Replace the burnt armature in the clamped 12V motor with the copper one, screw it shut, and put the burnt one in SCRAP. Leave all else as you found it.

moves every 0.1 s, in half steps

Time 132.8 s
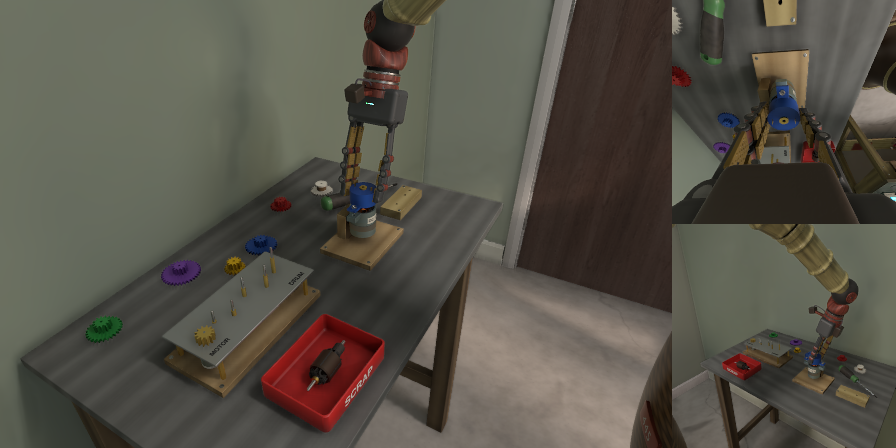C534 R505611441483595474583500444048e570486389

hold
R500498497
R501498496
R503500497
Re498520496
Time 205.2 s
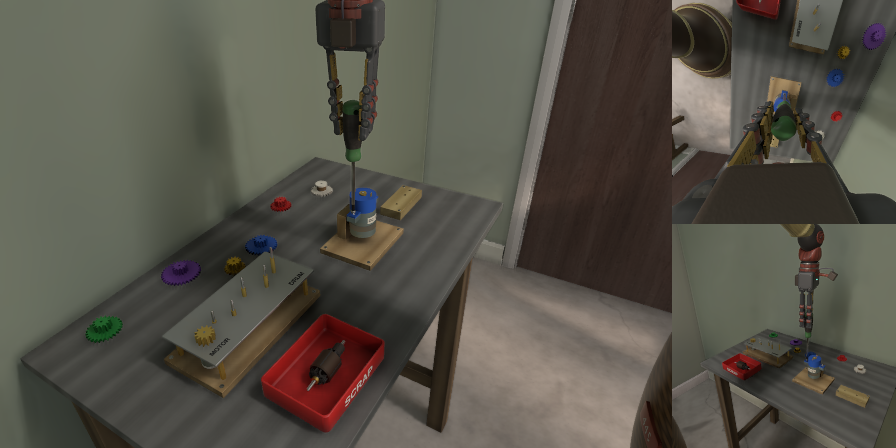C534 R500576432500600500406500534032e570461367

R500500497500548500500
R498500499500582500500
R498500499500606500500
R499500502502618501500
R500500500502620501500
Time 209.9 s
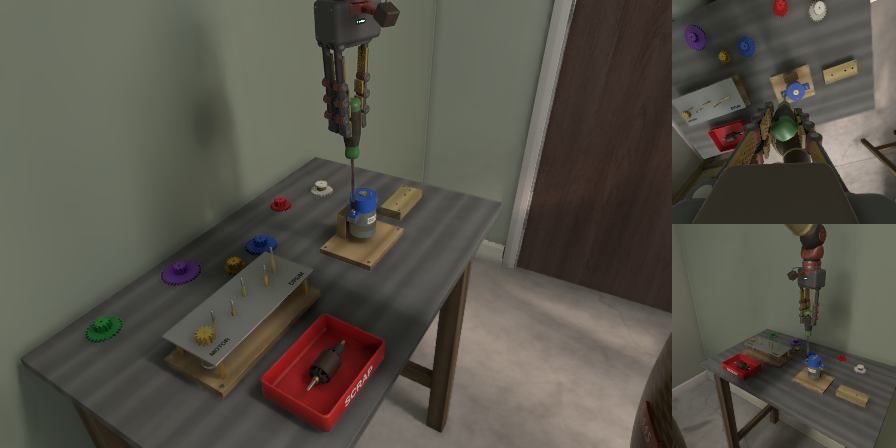C534 R499575434500600500568500573032e570462368

R501496493500380500500
R501496493500380500500
R504496493500380500500
R504496493500380500500
R502496494500380500500
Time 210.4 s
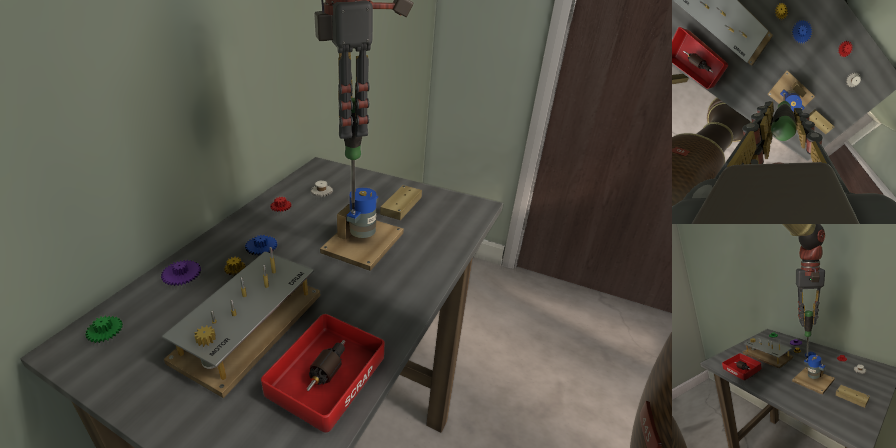C534 R500575432500600500471500596032e570461368

R504494495500380500500
R504496495500384500500
R504496495500402500500
R504498495500428500500
R503502497502460501500
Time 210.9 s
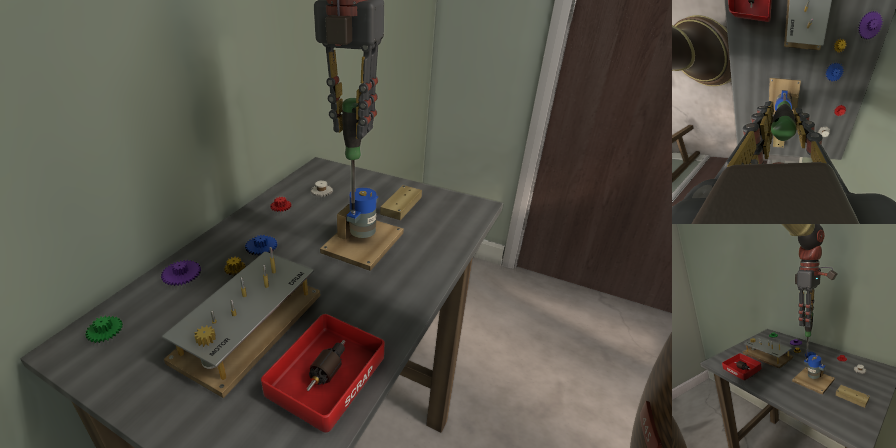C534 R500575432500600500408500538032e570461367

R503508497502488501500
R501506498500520500500
R498500499500548500500
R498500499500582500500
R498500499502606501500
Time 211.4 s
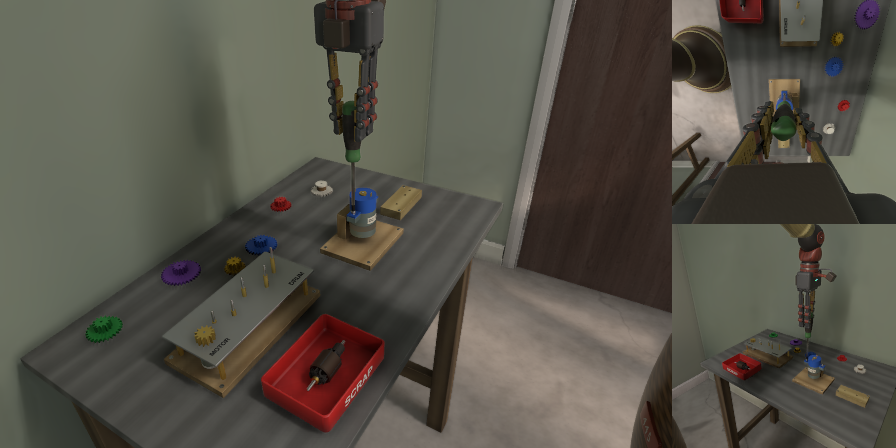C534 R500577432501600500419500559032e570462368

R500500500502618501500
R500500500502622501500
R499500502502622501500
R500500503502622501500
R502500501502622501500
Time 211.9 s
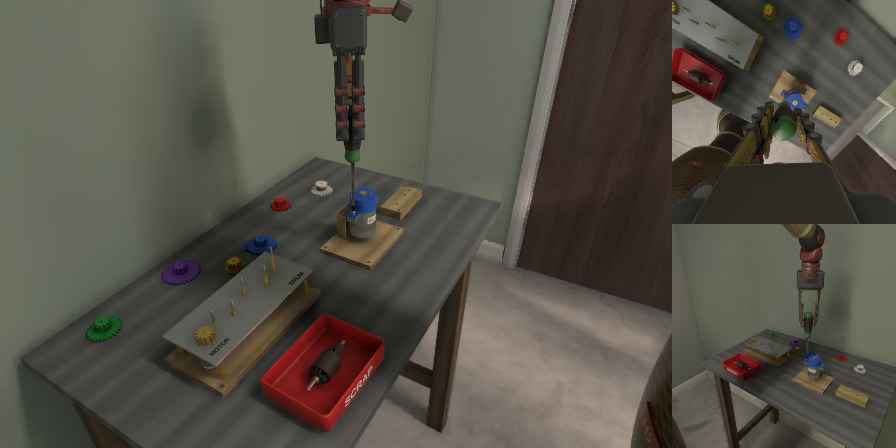C534 R499577433501600500508500600032e569463368

R503500503502622501500
R504500501502622501500
R504500501502622501500
R506500499503622500500
R506500499503622500500
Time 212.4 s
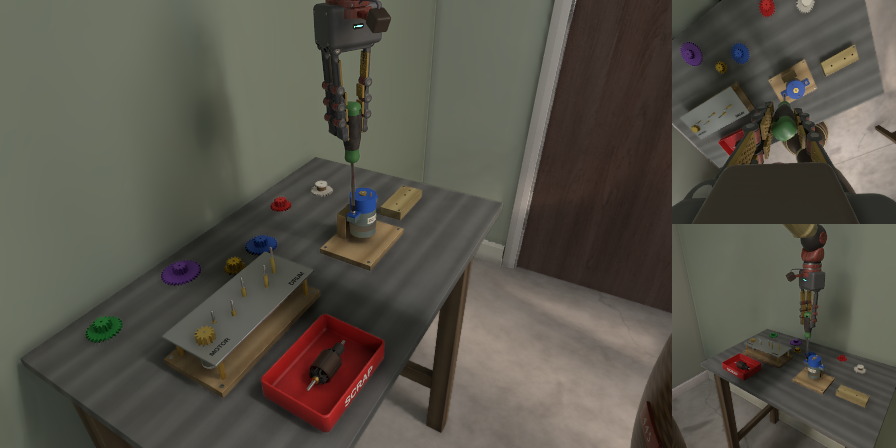C534 R500577434500600499590500543032e569463369

R506500499503622500500
R508500499502622501500
R508500499502622501500
R508500496503622500500
R507500495501622498500
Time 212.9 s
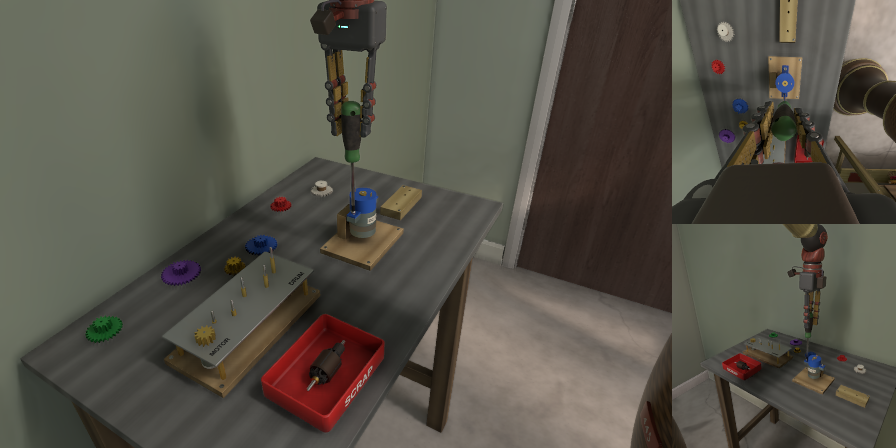C534 R501577434499600500582500443032e570462369

R505500494501622498500
R505500494501622498500
R505500494500622500500
R505500494500622500500
R504500495500614500500
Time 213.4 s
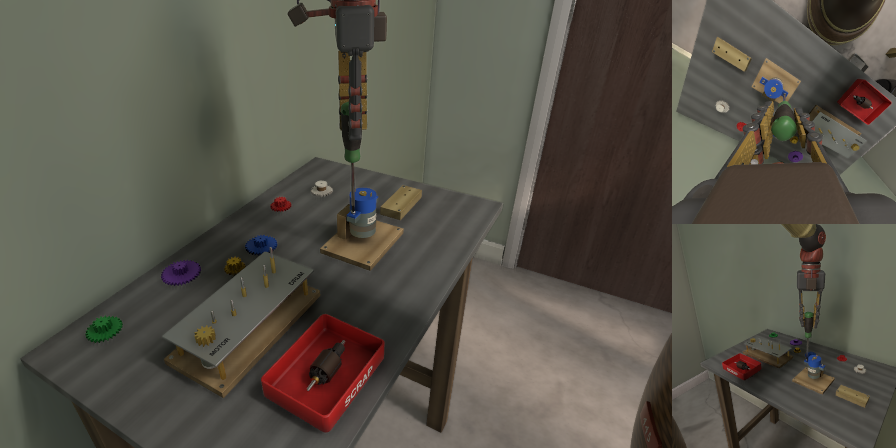C534 R501577433499600500503500400032e571461368

R502500494500576500500
hold
R503500497500508500500
hold
hold
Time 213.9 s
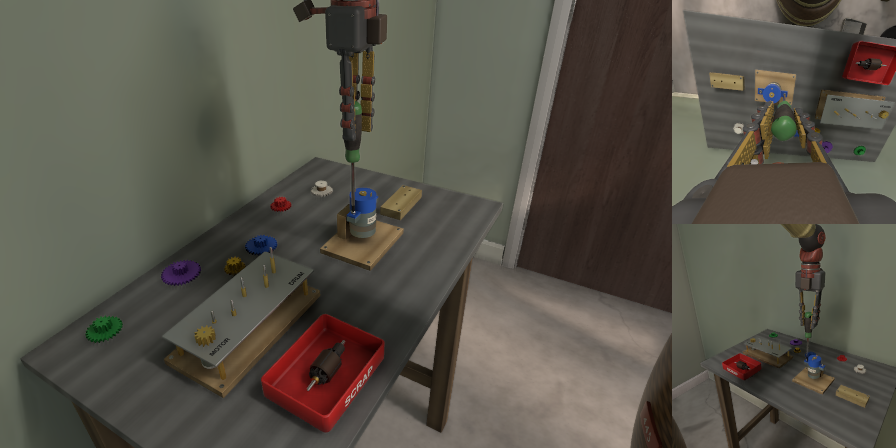C534 R501577433500600500460500408032e571461368

hold
R503492497500498500500
R503486497500490500500
R501484498500452500500
R503488500500410500500
R502494501500386500500
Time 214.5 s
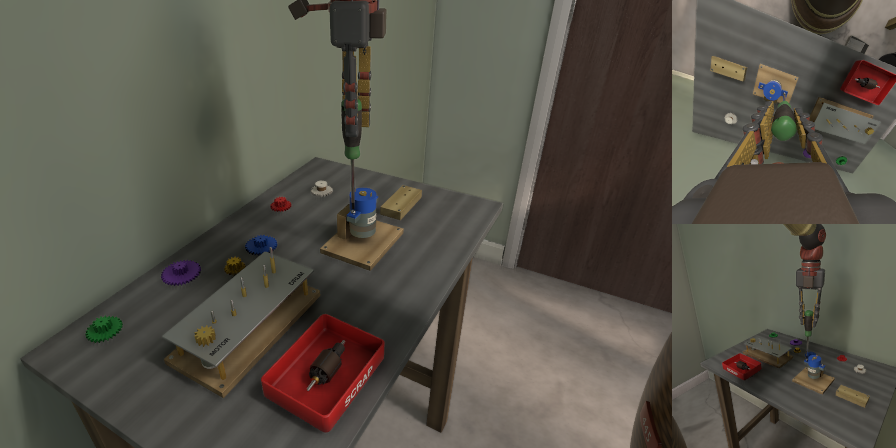C534 R501575433500600500490500401032e571461368

R502496501500382500500
R499496502500380500500
R498496499500380500500
R498496499500380500500
R498496499502380501500
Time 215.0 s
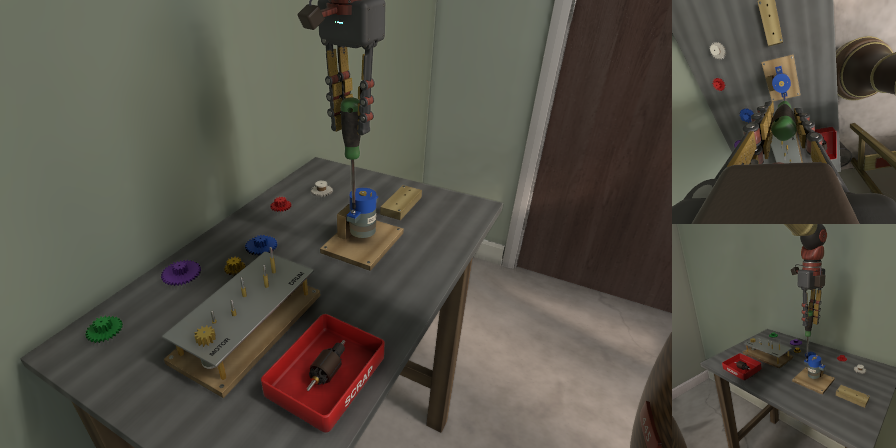C534 R501575434500600500580500440032e570461368

R498496499502380501500
R498496496500380500500
R498496496500380500500
R498496496500380500500
R499496494500380500500
